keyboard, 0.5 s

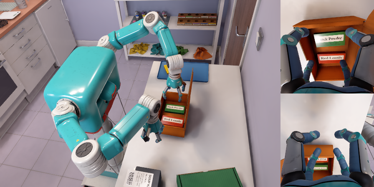R -31 837 556, 0 100 0, -49 0 87, 45, tips 0 -29 123, 29 0 123, 0 29 123, -29 0 123. L 95 861 834, 0 100 0, 91 0 42, 96, tips 0 55 123, 54 0 123, 0 -55 123, -54 0 124. Base. Camera 973, -8 71 70, 99 11 0

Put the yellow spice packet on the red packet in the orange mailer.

L> a4 r9 w112 e17 x1 ring -1 0 -1
